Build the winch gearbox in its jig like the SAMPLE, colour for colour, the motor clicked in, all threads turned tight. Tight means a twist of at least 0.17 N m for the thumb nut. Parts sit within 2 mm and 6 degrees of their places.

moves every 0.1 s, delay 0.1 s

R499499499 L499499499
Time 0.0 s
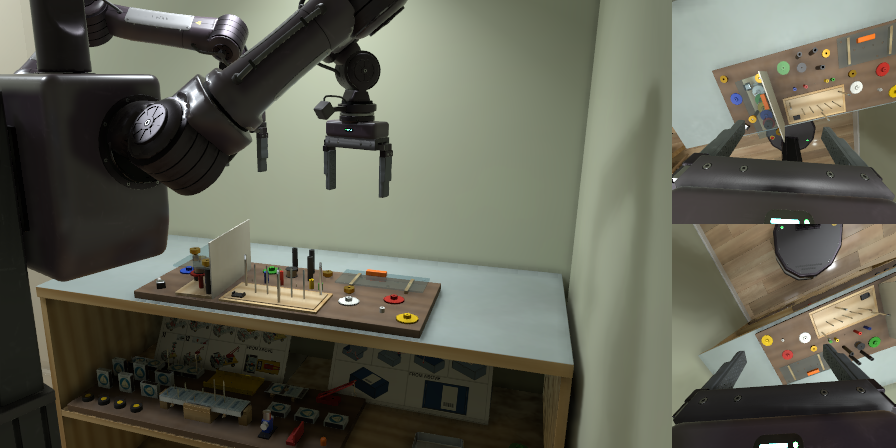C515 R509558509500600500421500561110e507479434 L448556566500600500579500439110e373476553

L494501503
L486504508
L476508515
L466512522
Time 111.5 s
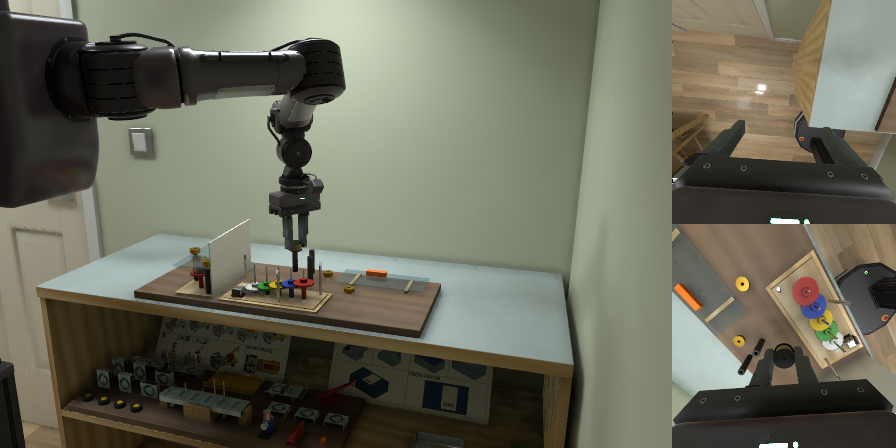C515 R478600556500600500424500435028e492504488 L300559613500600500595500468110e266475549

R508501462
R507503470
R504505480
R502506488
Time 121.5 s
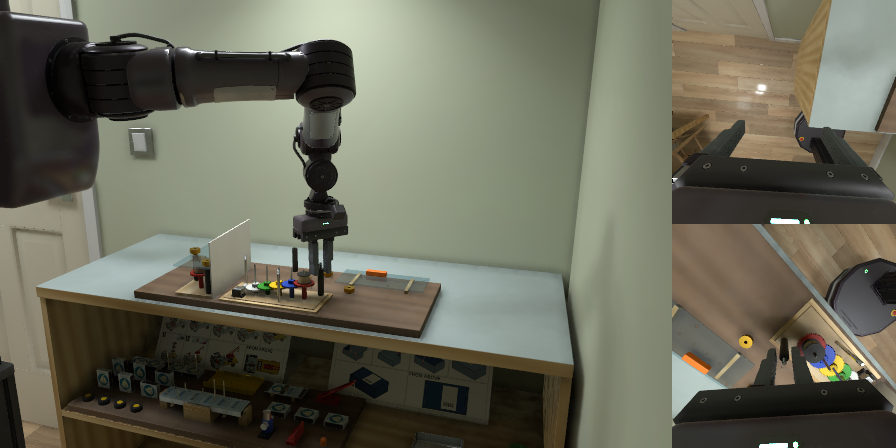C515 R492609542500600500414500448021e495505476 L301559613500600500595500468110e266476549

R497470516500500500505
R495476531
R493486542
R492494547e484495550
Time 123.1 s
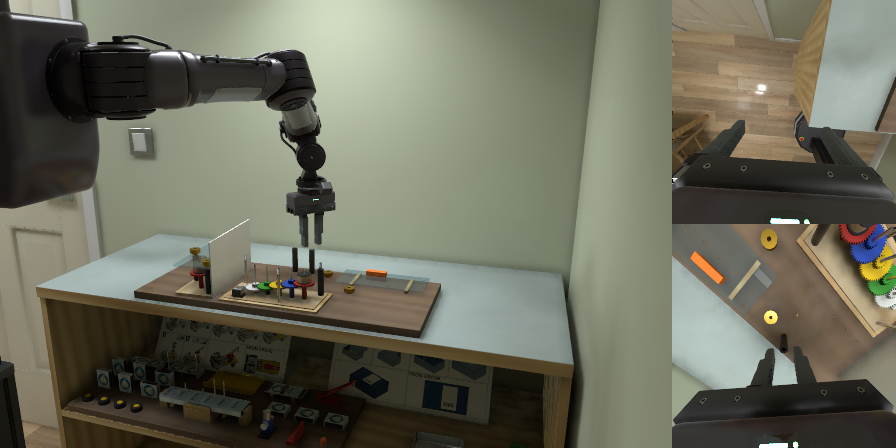C515 R485606583500600500414500448026e477507514 L300559613500600500595500468110e265476549

R501513498
R500516498
R500514498
R500508498
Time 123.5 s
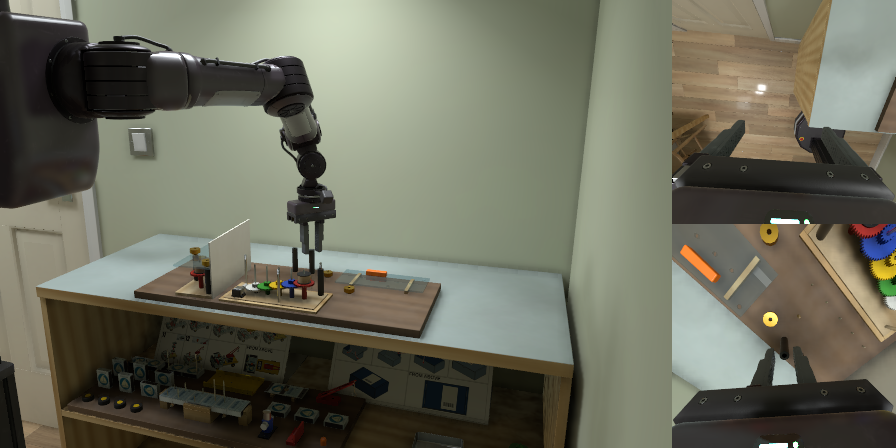C515 R485612583500600500415500448026e476510515 L300559613500600500595500468110e265476549

hold
hold
R500499498500500500474
hold
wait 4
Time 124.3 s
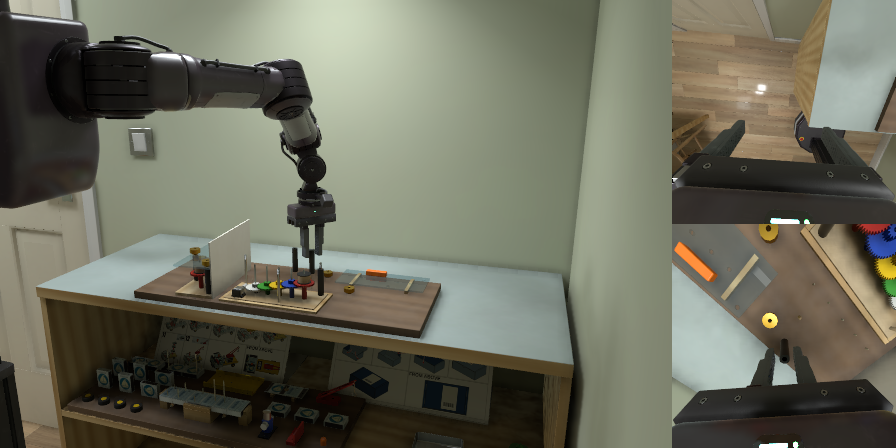C515 R485613583500600500415500448026e475511516 L300559613500600500595500468110e265476549

hold
hold
hold
hold
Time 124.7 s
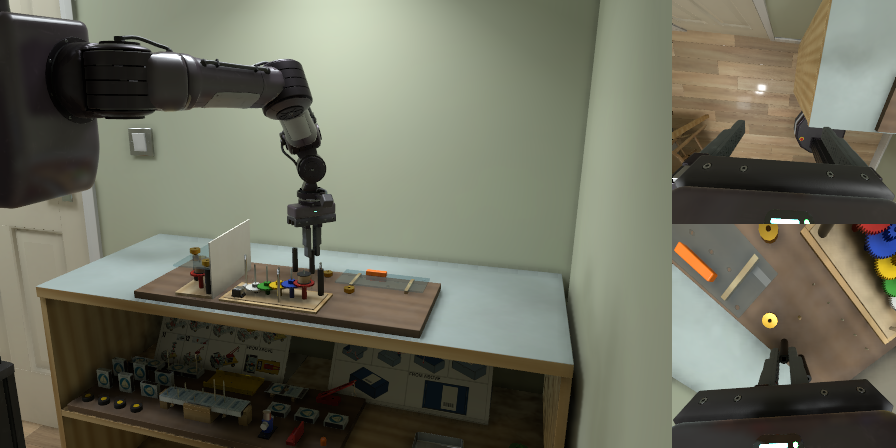C515 R485613583500600500415500448013e475511516 L300559613500600500595500468110e265476549

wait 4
R500499497
hold
hold
R499492498
R499482498500500501500
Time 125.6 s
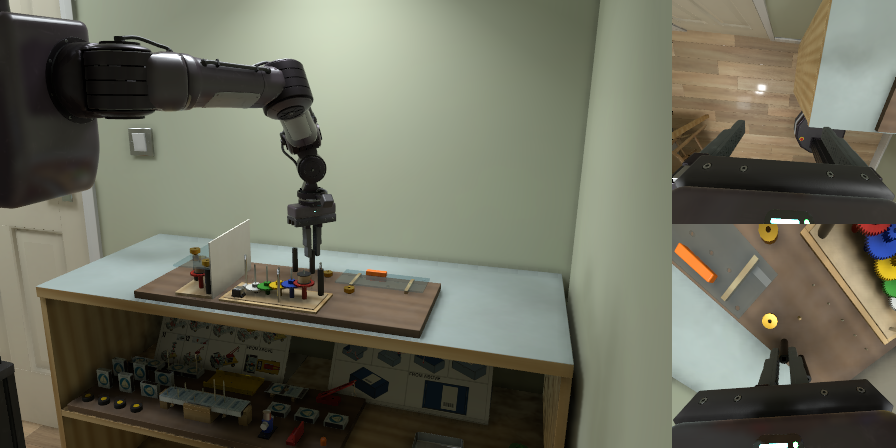C515 R485613583500600500415500448013e476510515 L300559613500600500595500468110e265476549

R498470496
R494462493e506478493
R486460488
R478463483
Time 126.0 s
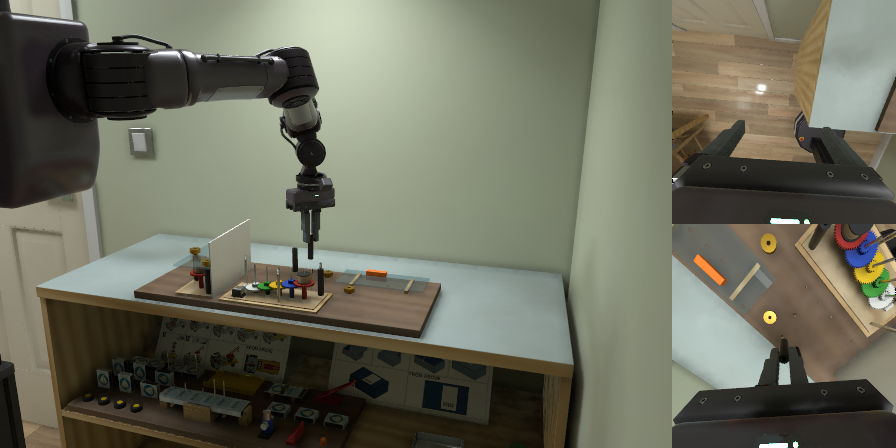C515 R484601582499600500415500448013e479504512 L300559613500600500595500468110e265476549

R470472478
R464482474e508487485
R461491472e506487487
R460497471e504493491
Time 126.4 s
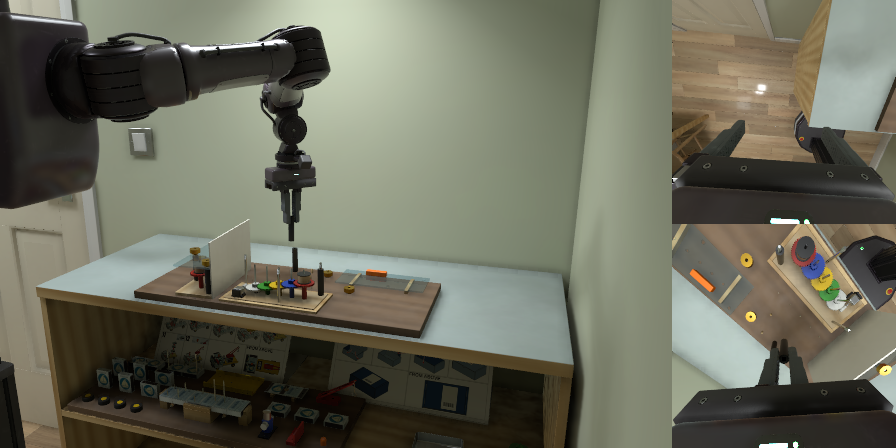C515 R472589573500600500415500448013e484497503 L300559613500600500595500468110e265476549

R463500473
R467500476
R473502480
R479503484
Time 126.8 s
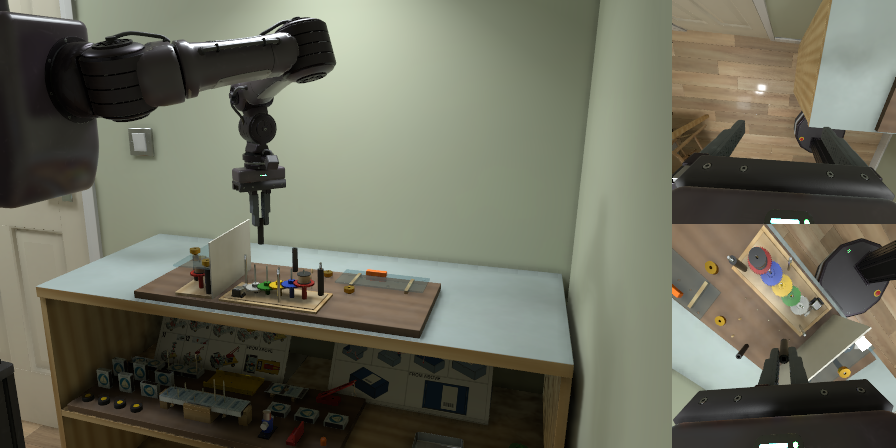C515 R454588561500600500415500448013e487495498 L300559613500600500595500468110e266476549

R486505489500501500500
R492506493
hold
R499501498
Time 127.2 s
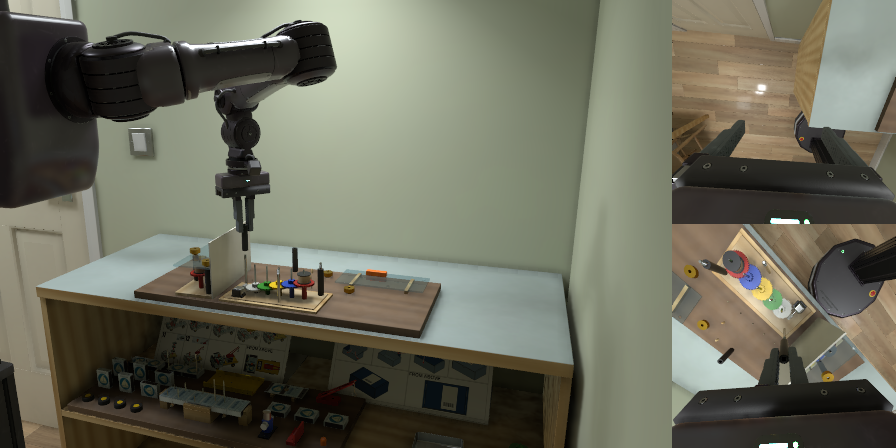C515 R448590557500600500414500449013e487496498 L300559613500600500595500468110e266476549

hold
hold
R502502498
R503506498
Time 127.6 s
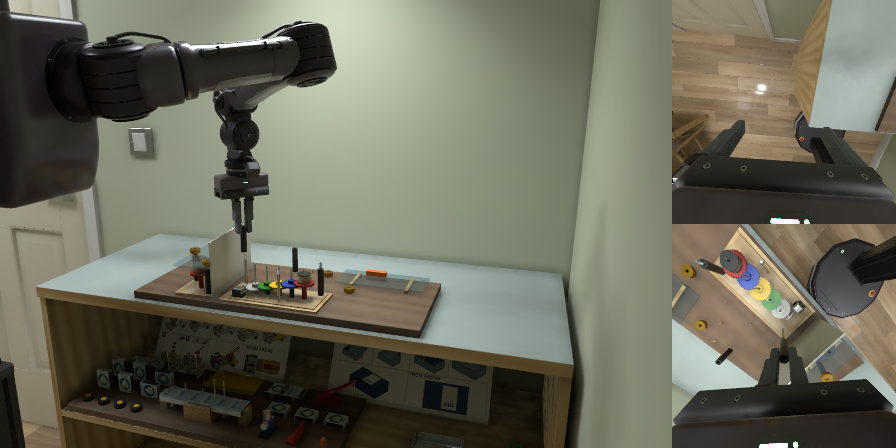C515 R448591557500600500414500448013e487497499 L300559613500600500595500468110e266476549

R502510499
R501513499
R500518499
R500522499e495507510
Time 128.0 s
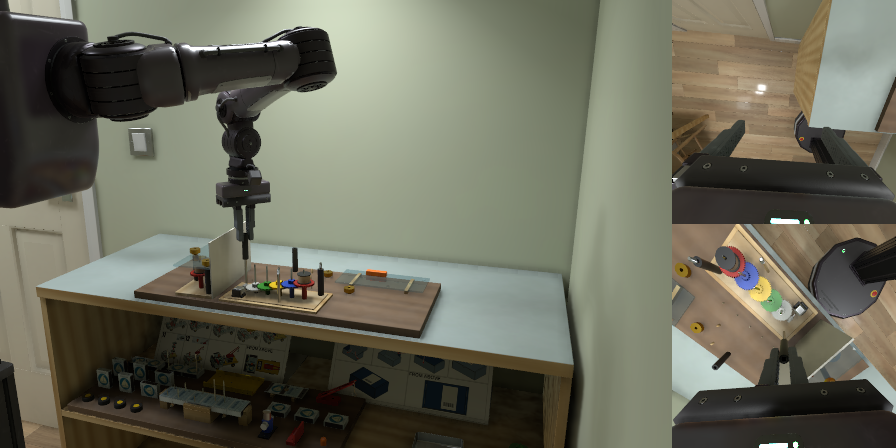C515 R449596557500600500414500448013e487499499 L300559613500600500595500468110e266476549

R500524498
R500524498
R500521498
R500516499
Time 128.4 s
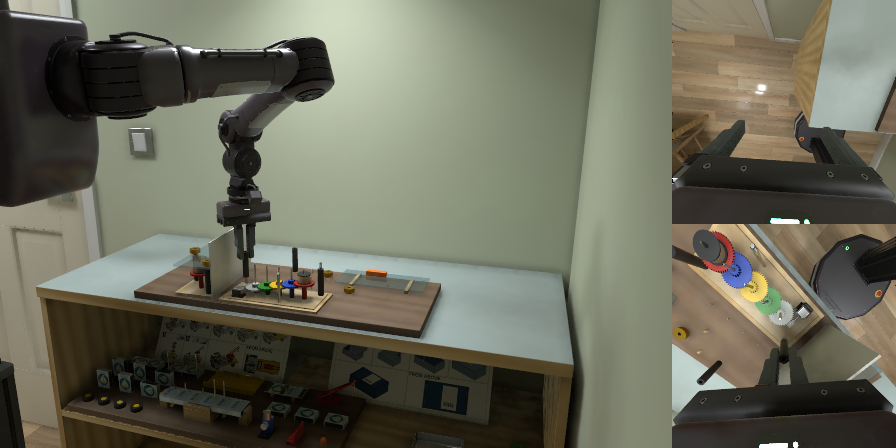C515 R449608557500600500414500448013e486504502 L300559613500600500595500468110e265475549

R500510499
R500505499500500500510
R500502498500500500508
hold
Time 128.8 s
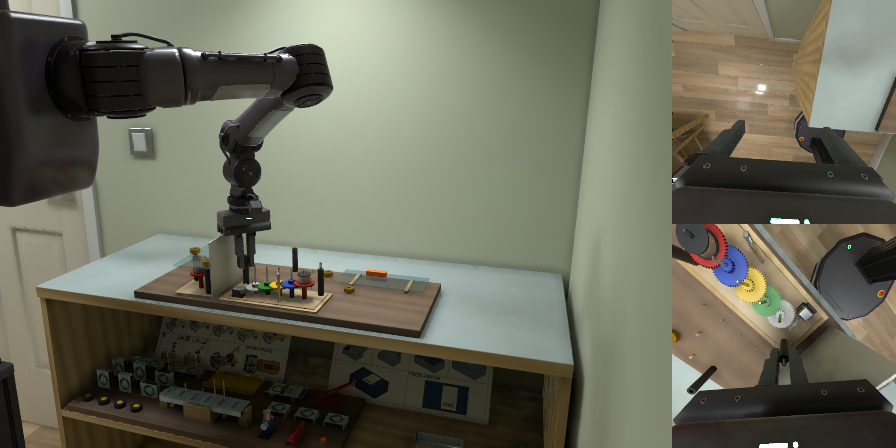C515 R448611557500600500414500448013e485505503 L300559613500600500595500468110e265475549

hold
hold
R501499499
hold
hold
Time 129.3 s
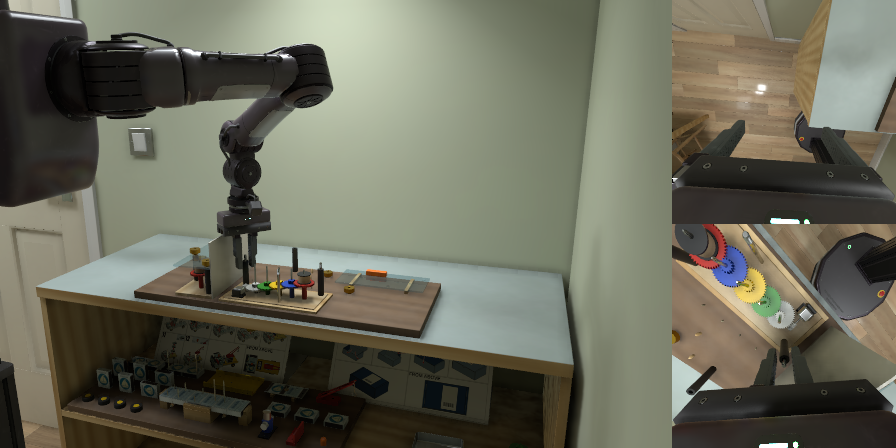C515 R449611557500600500414500448021e485505503 L300559613500600500595500468110e265475549

hold
R500492499
R501483500
R504474503500499500500
R509471509500498500505
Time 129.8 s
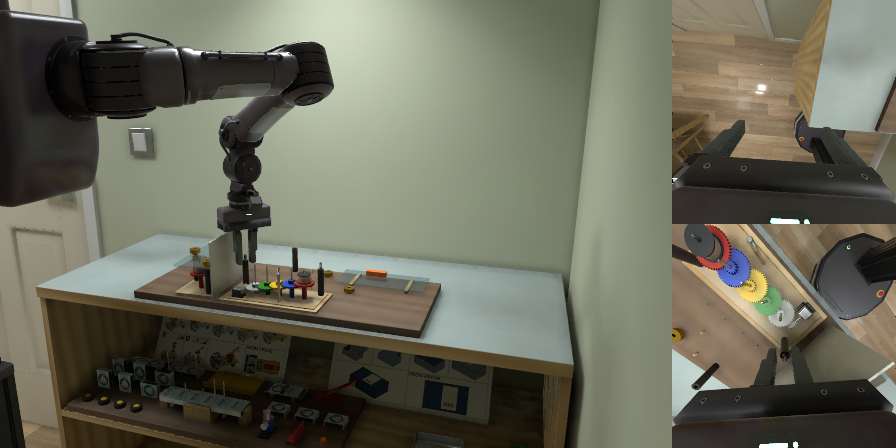C515 R449606557500600500414500448021e486502501 L300559613500600500595500468110e265475549

R519481521500496500500e495489507
R528493531500494500500e489494517
R532499536500494500500e487497520
R532500536500494500500
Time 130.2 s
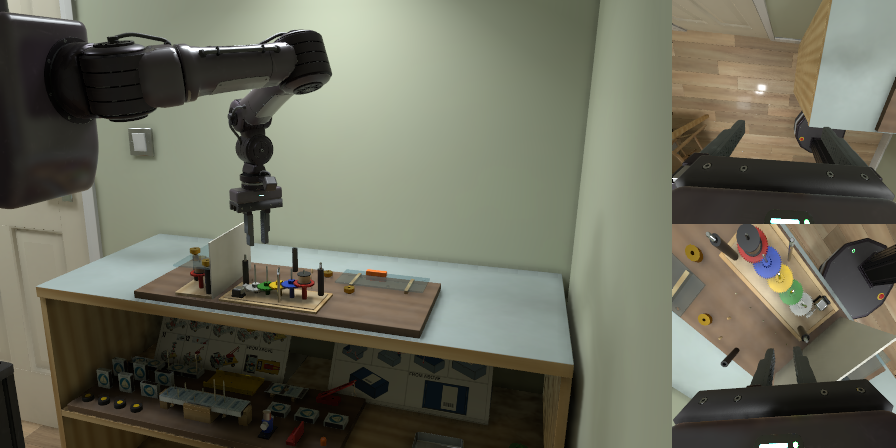C515 R458599568500600500418499442026e483499506 L300559613500600500595500468110e266476549

R531499534500494499500
R529500531501494499500
R523506524501495500500
R516512516501497500500
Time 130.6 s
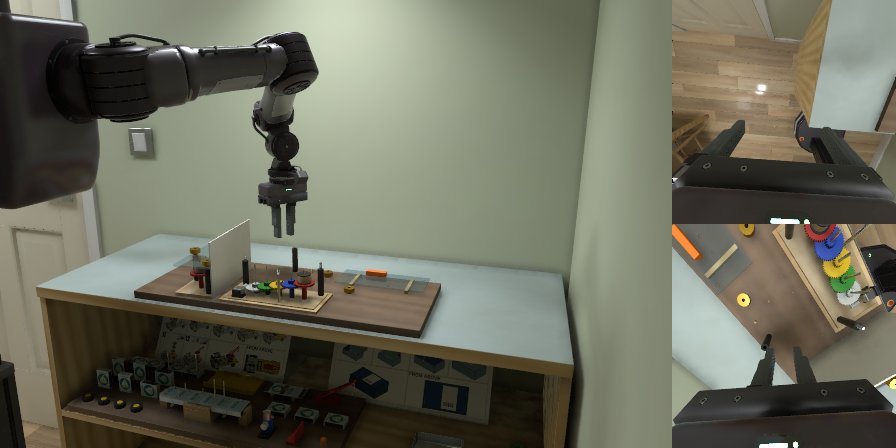C515 R470600582500600499423500436026e477500513 L300559614500600500595500468110e265476549

R508514508
R503512501
R501507498
hold
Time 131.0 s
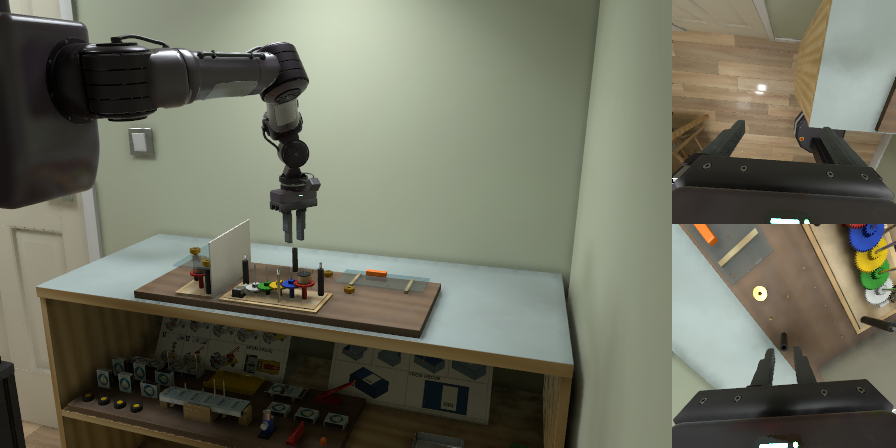C515 R474605587500600500425500434026e473504518 L300559613500600500595500468110e265476549

R500499498500500500500
hold
R500501499
R500507499
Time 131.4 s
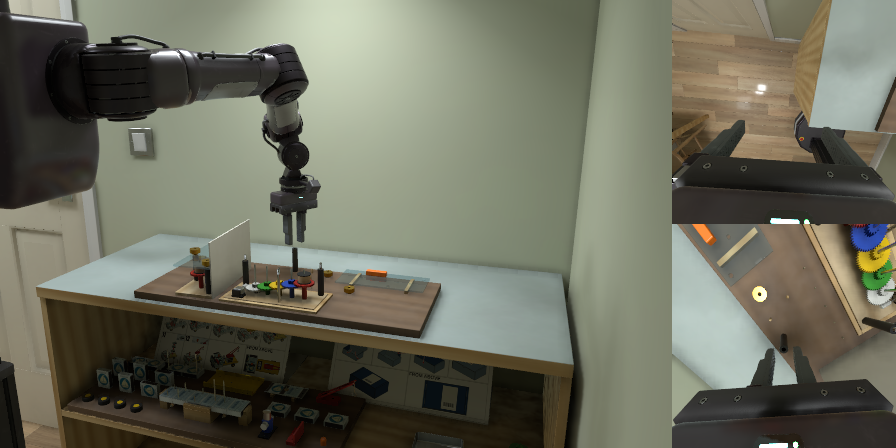C515 R474606587500600500425500434026e473505518 L300559613500600500595500468110e265476549

R500513498
R500516498
R500514498
R500508498
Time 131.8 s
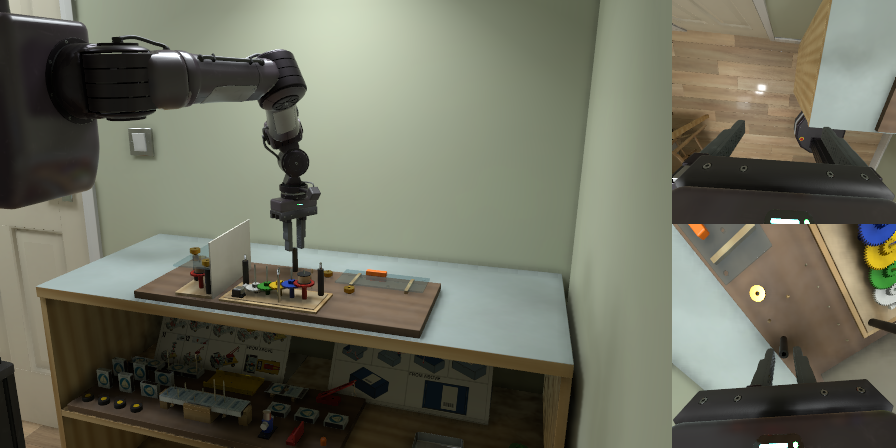C515 R474611587500600500425500434026e472508519 L300559613500600500595500468110e265476549

hold
hold
R500499498500500500474
hold
hold
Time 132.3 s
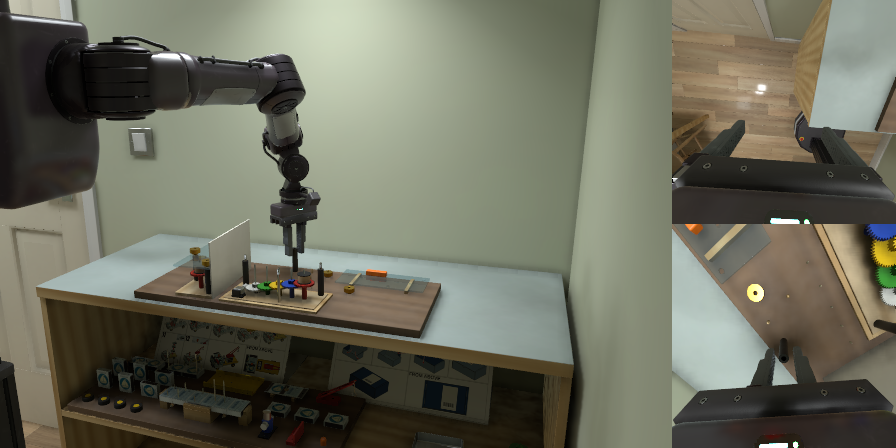C515 R474613587500600500425500434026e472509520 L300559613500600500595500468110e265476549

hold
hold
hold
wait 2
R500490498
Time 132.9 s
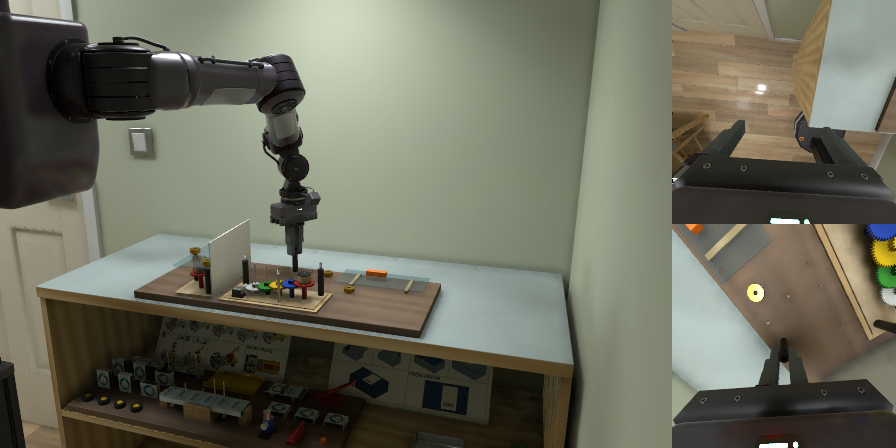C515 R474613587500600500425500434012e472509520 L300559613500600500595500468110e265476549

R500479497
R500466492500499500500e507480493
R499459485e512474486
R498459473500498500500e518474476
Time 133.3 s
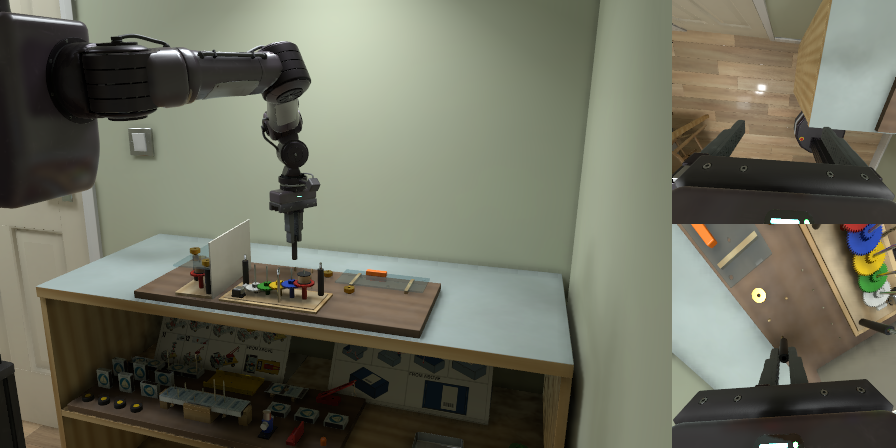C515 R474602585500600500426500433012e474504517 L300559614500600500595500468110e265476549

R497466461500496500500e522478467
R496476452500496500500
R496486447499496501500
R496494445499495501500
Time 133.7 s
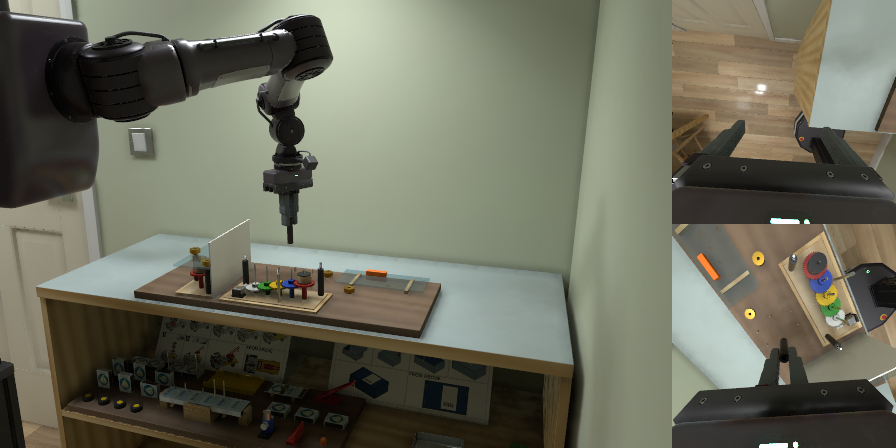C515 R473589568501600501429501430012e485494501 L300559613500600500595500468110e265476549

R495498446499495500500
R495500448499495500500
R496500452500495500500e509504461
R496502459500496501500
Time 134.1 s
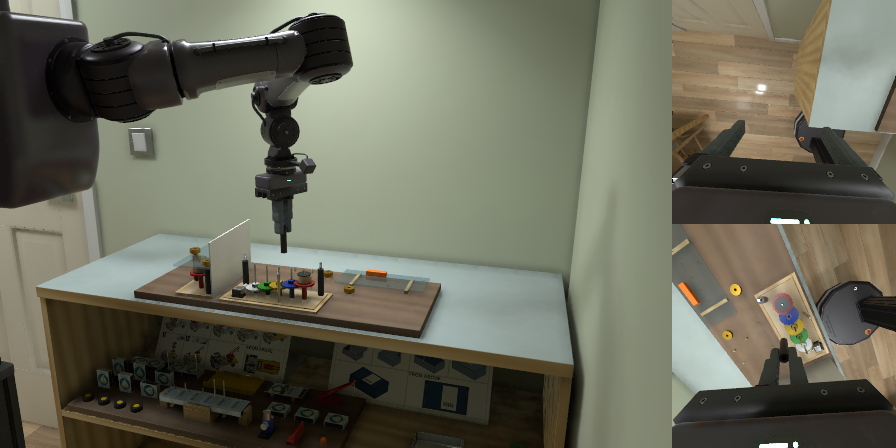C515 R471588545500600500435500424012e493495481 L300559613500600500595500468110e266476549

R496503467
R498505477499499500500
R499506487
R499504494500499500500
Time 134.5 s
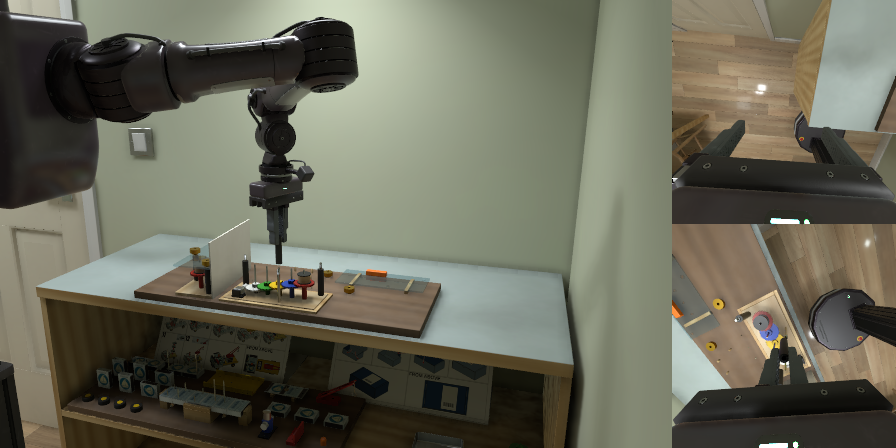C515 R470590532500600500437500422012e495498467 L300559613500600500595500468110e266476549

R499501498500499500500
hold
hold
R500503499
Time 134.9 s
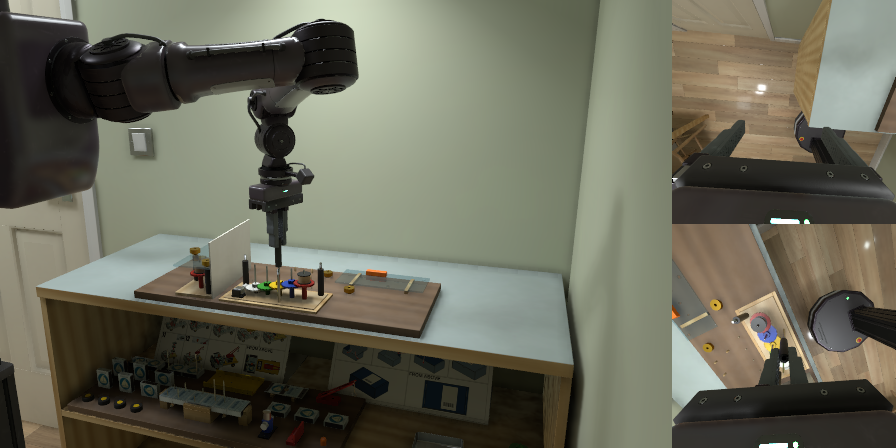C515 R470591532500600500438500422012e495499467 L300559613500600500595500468110e266476549

R500507499
R500510499
R500513500
R500518499
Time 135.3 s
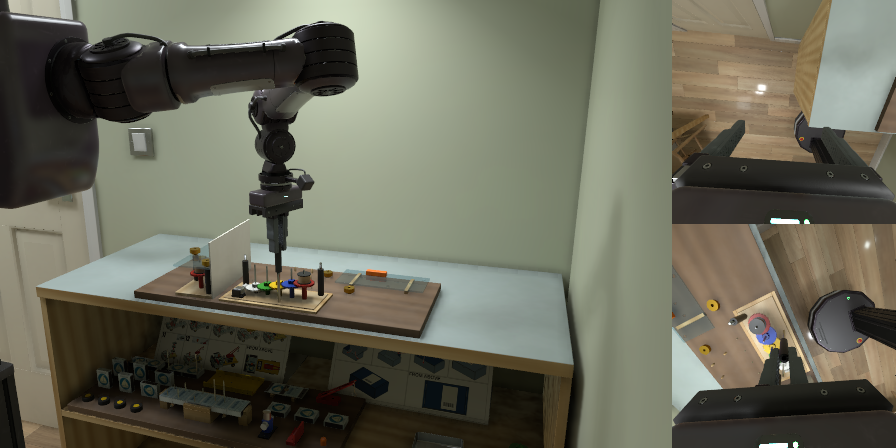C515 R470595532500600500438500422012e495500468 L300559613500600500595500468110e266476549

R500522499
R500524499
R500524499e500511509
R500520499e500512507
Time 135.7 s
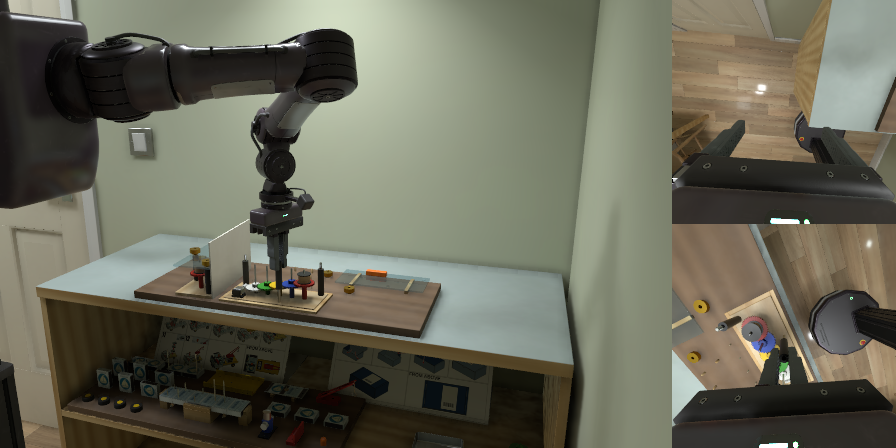C515 R470606532500600500438500422012e495503471 L300559613500600500595500468110e266476549

R501516498e500510505
R500509498e500506503
R500504499500500500510
R500502499500500500509
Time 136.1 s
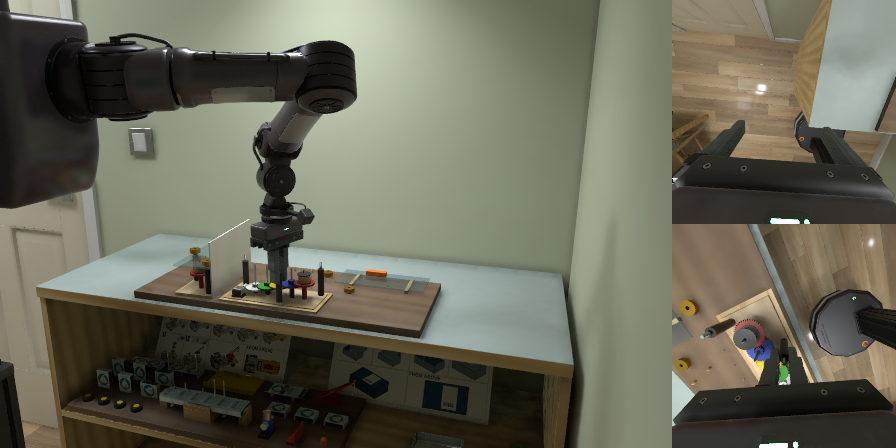C515 R470611532500600500438500422012e495506472 L300559613500600500595500468110e266476549

hold
R500499499
hold
hold
hold
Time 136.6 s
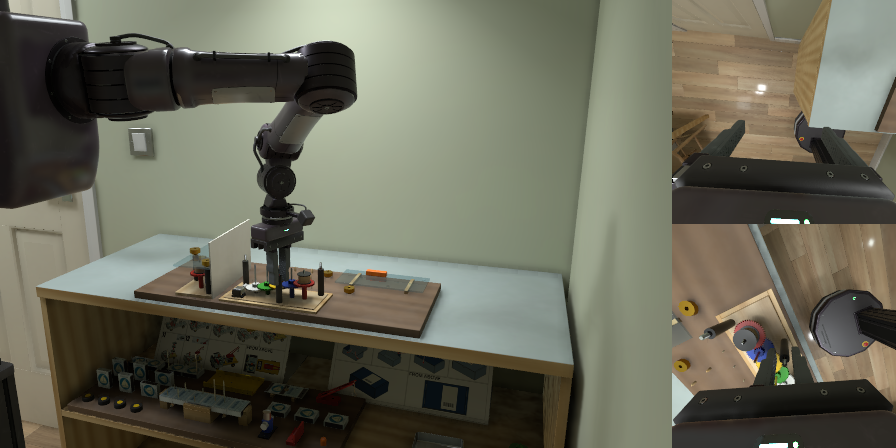C515 R470611532500600500438500422021e495506472 L300559613500600500595500468110e266476549

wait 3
R500490499
R502479500
R510470505500499500500
R520466511500496500505
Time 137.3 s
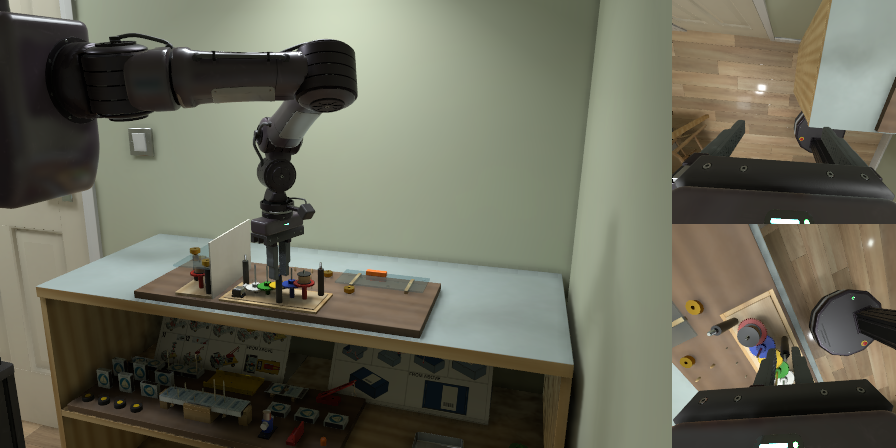C515 R470606532500600500438500422021e495505470 L300559613500600500595500468110e266476549

R532473519500494500500
R542484525500493500500
R546492527500492500500
R546496527500492500500e496493527
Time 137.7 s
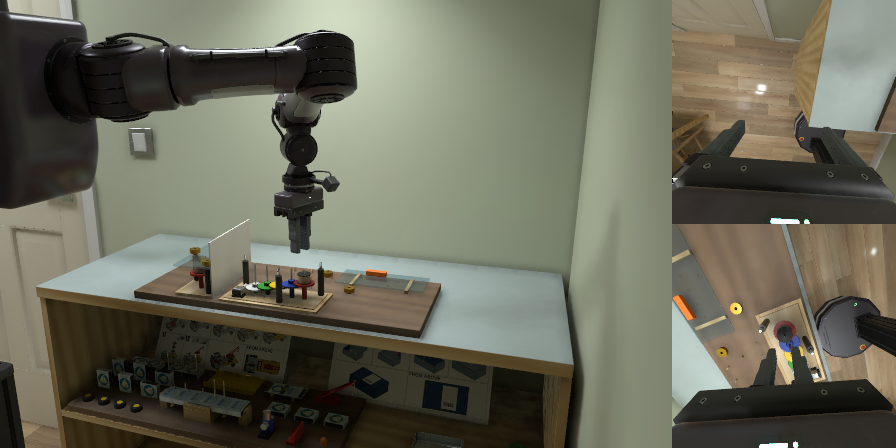C515 R483595540500600500445500417022e495502472 L300559613500600500595500468110e266476549

R546499527500492499500e494494532
R546501528501492499500e491497538
R545505527500493499500
R545509527501493499500
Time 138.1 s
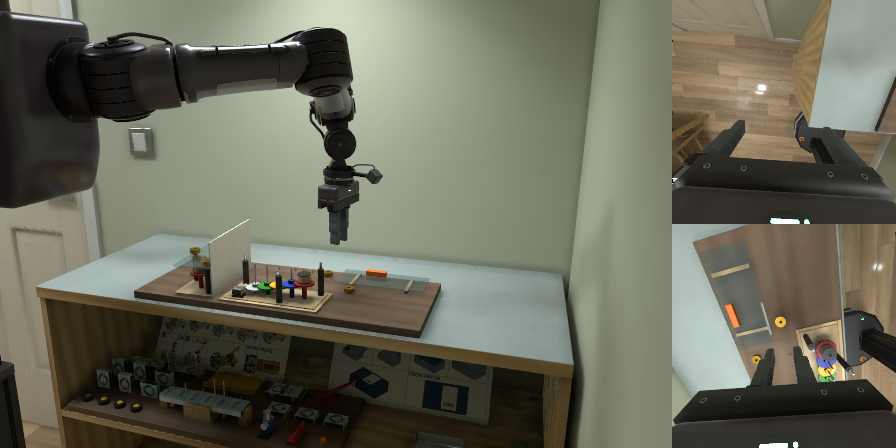C515 R507595555499600500457499410026e491500489 L301559613500600500595500468110e266476549

R540516523501493499500
R535523520500494500500e471522554
R527528515500495499500e468532550
R518529511e467543540
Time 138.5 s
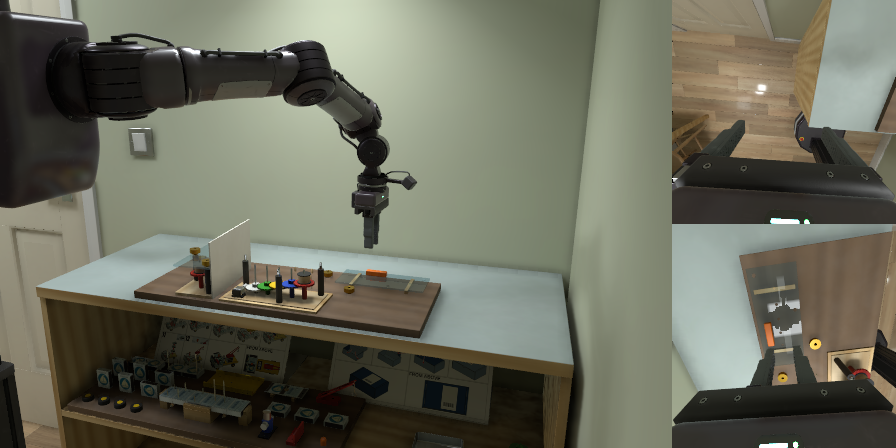C515 R522602564499600499464499407026e484506505 L301559613500600500595500468110e265476549

R508527504501499499500e473540525
R502520501e482529514
R500511498e490516506
R498504497500500500500
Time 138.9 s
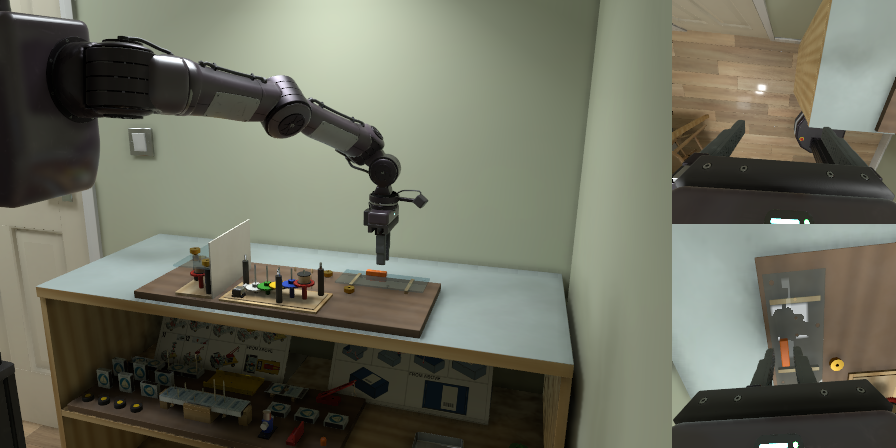C515 R528614568500600500468500405026e473521516 L300559613500600500595500468110e265476549

hold
hold
hold
hold
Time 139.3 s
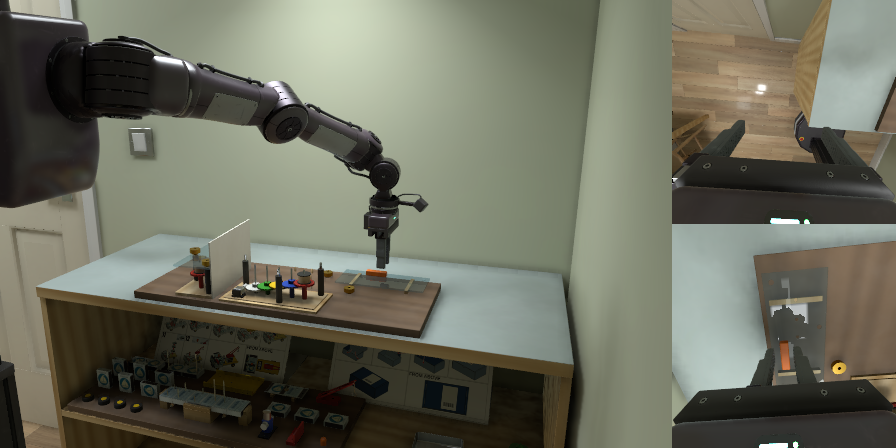C515 R528614568500600500468500405026e473522517 L300559613500600500595500468110e265476549

R498499496
R497499495
hold
hold
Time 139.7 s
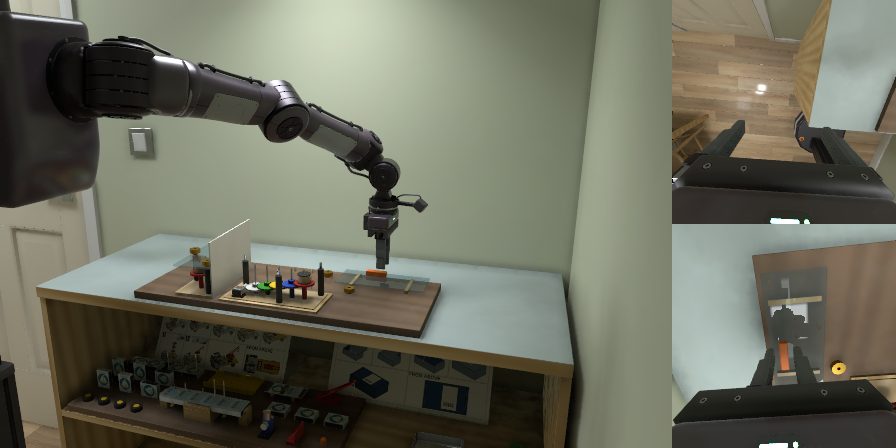C515 R527615568500600500468500405026e473521516 L300559613500600500595500468110e265476549

hold
R497505497
R497511497
R498512498500500499500
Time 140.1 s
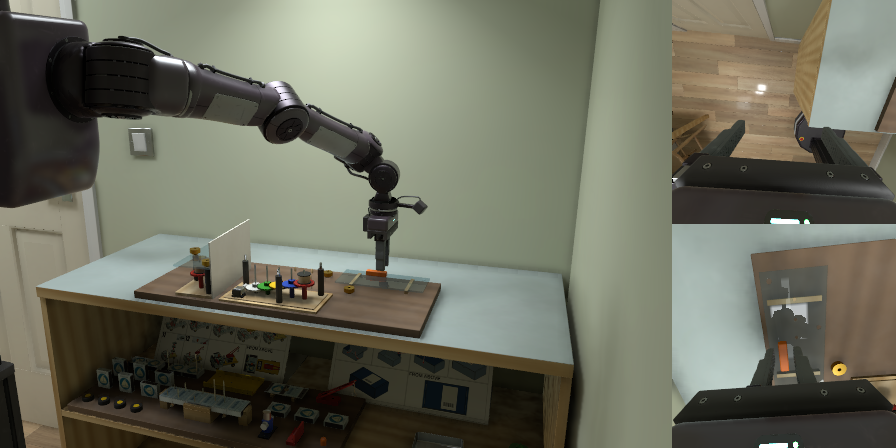C515 R527616568500600500468500405026e473522516 L300559613500600500595500468110e265476549

R498511498
R498506497
hold
hold
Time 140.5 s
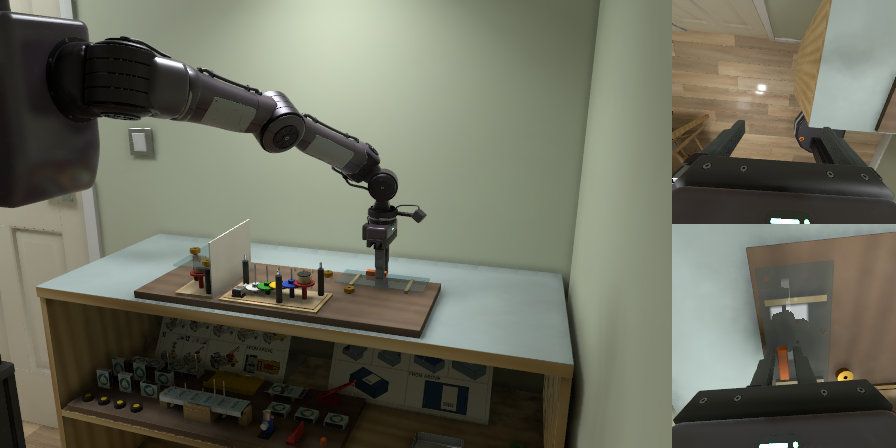C515 R527621568500600500468500405026e471526517 L300559613500600500595500468110e265476549

R498498498500500500474
hold
R498499497
hold
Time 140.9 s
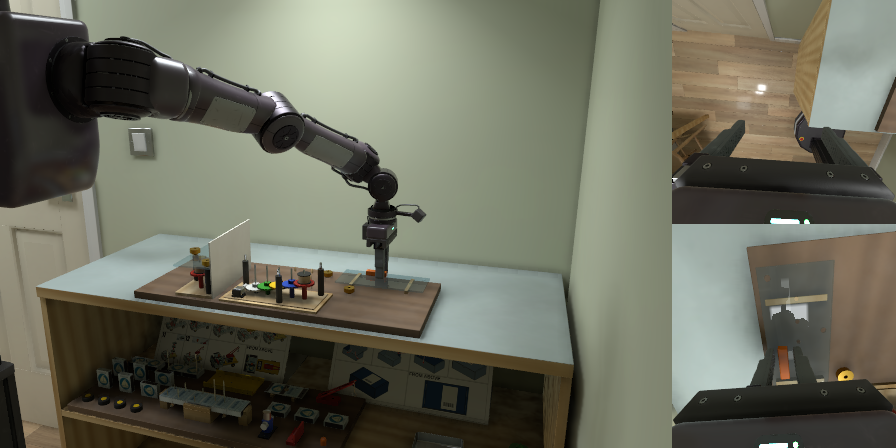C515 R527621568500600500468500405026e471526517 L300559613500600500595500468110e265476549

hold
hold
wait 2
R498490497
R496481496
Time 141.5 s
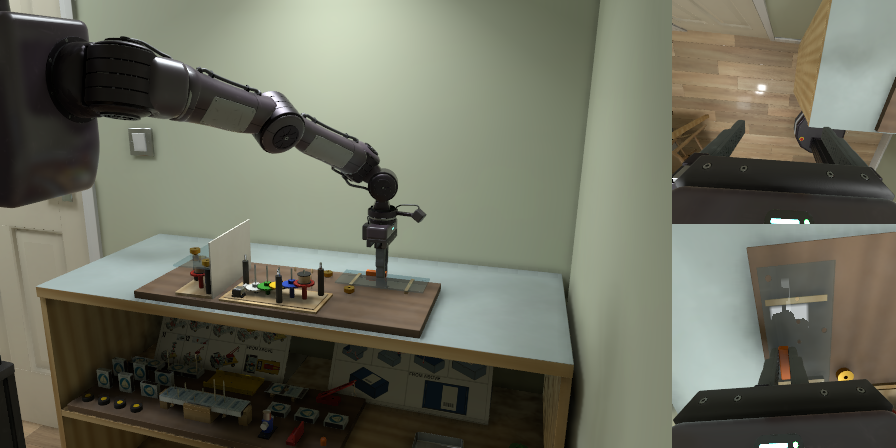C515 R527621568500600500468500405013e471526517 L300559613500600500595500468110e265476549

R491470494501500501500
R483463491500500501500
R473463488
R465469486
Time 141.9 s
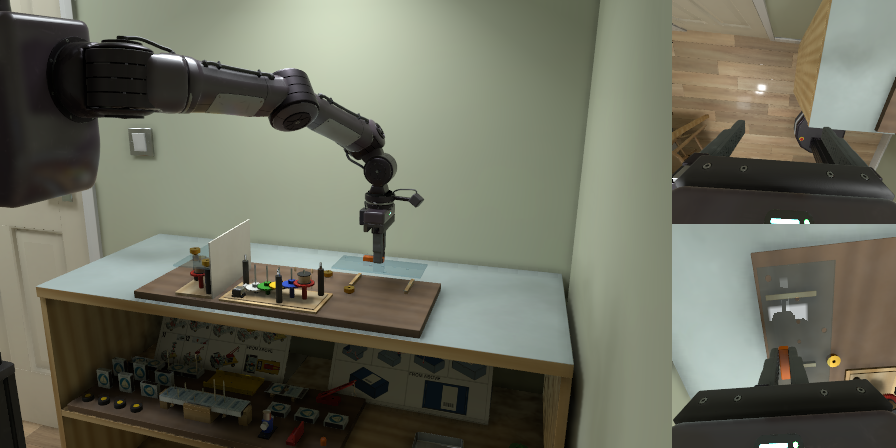C515 R524609567500600500468500405013e480513510 L301559614500600500595500468110e265476549

R459476485
R454484484
R452492484
R451497483
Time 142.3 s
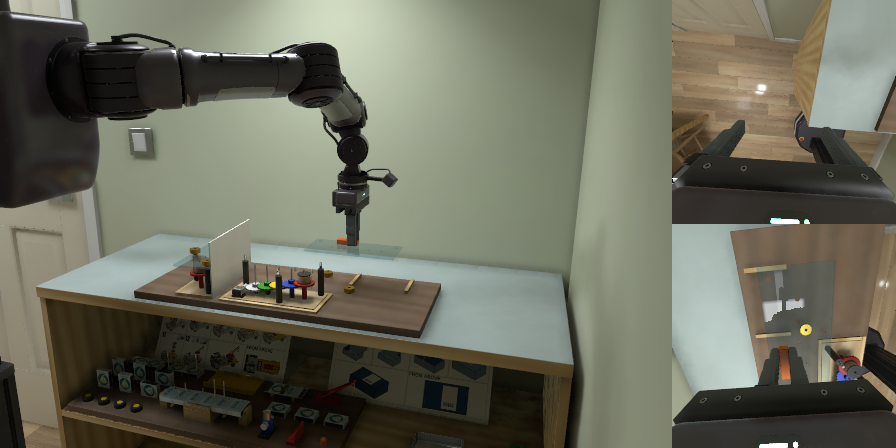C515 R504598560501600500468501405013e491504489 L300559613500600500595500468110e266476549

R451499482
R451499483
R454499484e501499495 Le503499502
R458500485e501498498
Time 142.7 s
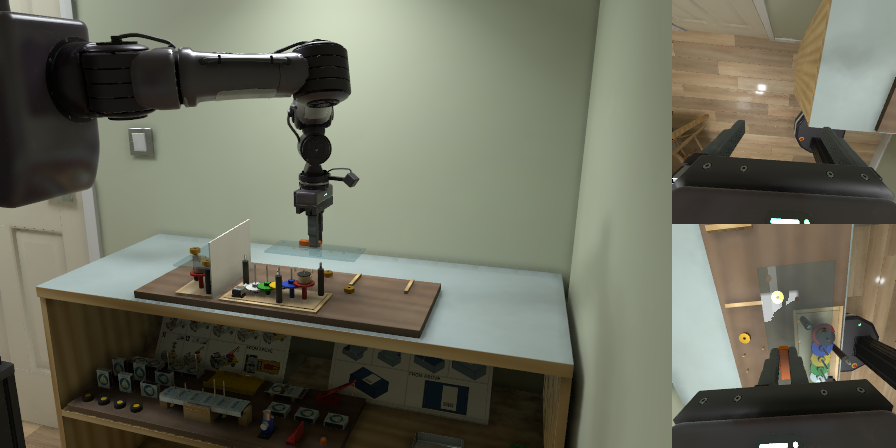C515 R483598553500600500468500405013e493504483 L300559613500600500595500468110e266475549

R465501487
R472503490
R480505493
R488506495
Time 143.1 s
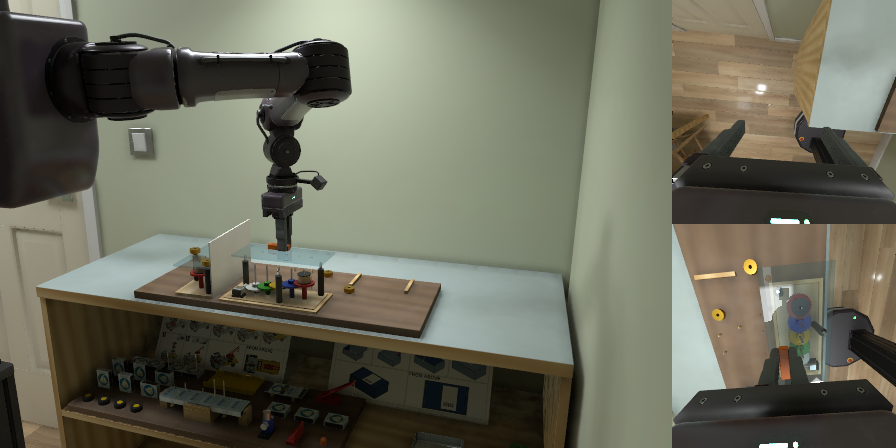C515 R470598548500600500468500405013e493505483 L300559613500600500595500468110e266475549

R494504497
hold
hold
hold
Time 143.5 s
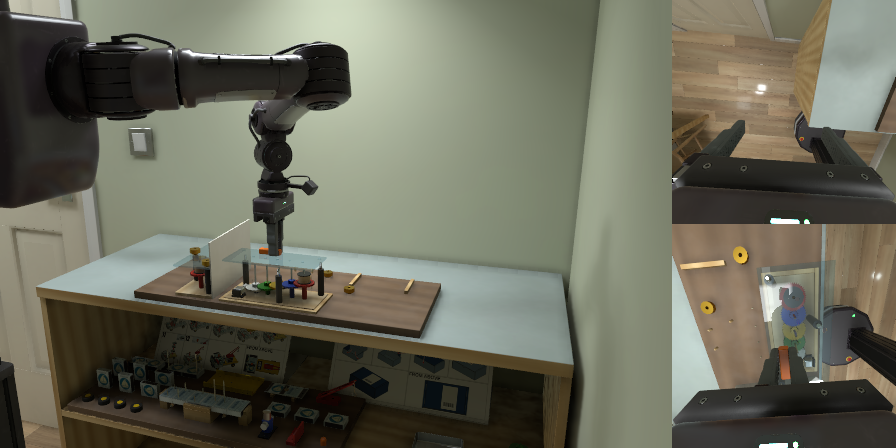C515 R467600547500600500468500405013e493506483 L300559613500600500595500468110e266475549

hold
R501499499
R502499500
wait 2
R500499499
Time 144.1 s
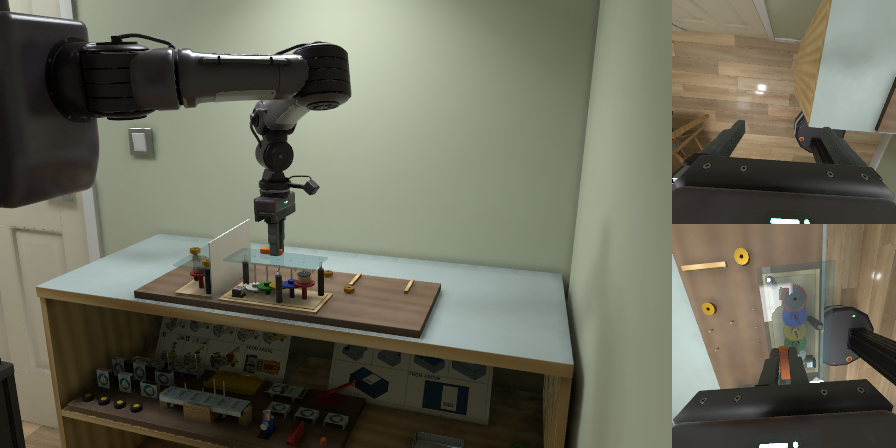C515 R467600548500600500468500405013e493506483 L300559613500600500595500468110e266475549

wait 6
R499503499
R499506499
R500507499
R500506499
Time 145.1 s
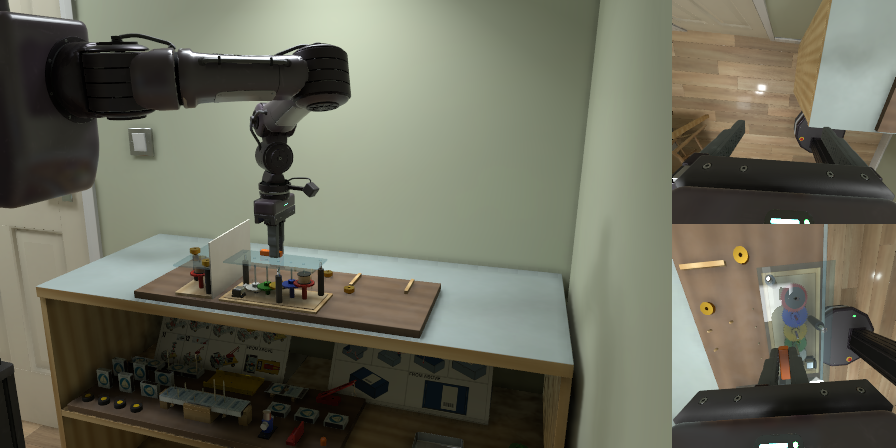C515 R467602548500600500468500405013e493506484 L300559613500600500595500468110e266475549

R500506499
R500505499
R500504499
R500503499500499500510
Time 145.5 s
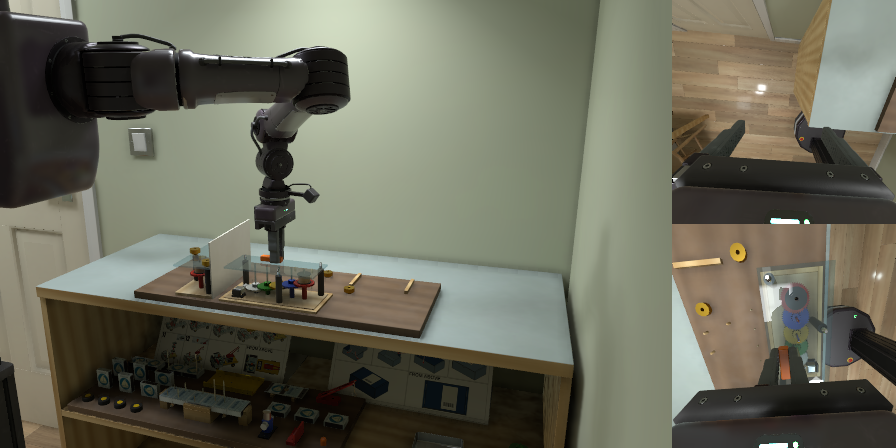C515 R467605548500600500468500405013e493507485 L300559613500600500595500468110e266475549

R500501499500499500508
hold
hold
hold
